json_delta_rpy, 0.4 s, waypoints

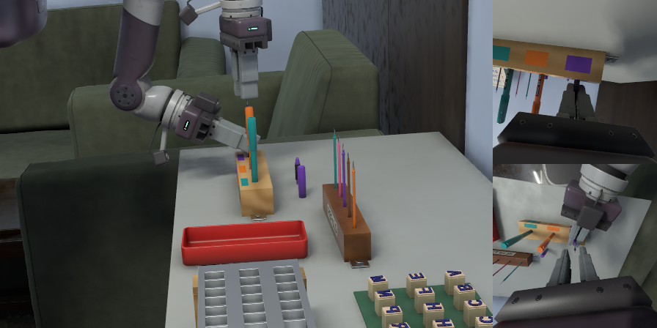R 458 25 162, 0 0 -100, -13 99 0, 20. L 461 24 68, 84 -34 -43, 38 93 -1, 9. Base. Camera 165 -1286 466, 20 93 -31, 97 -23 -6

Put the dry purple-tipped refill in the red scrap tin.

{"right": {"position": {"x": 1.6, "y": 0.4, "z": -32.8}}, "left": {"position": {"x": 0.0, "y": -0.1, "z": -0.1}, "grip": 0.00}}
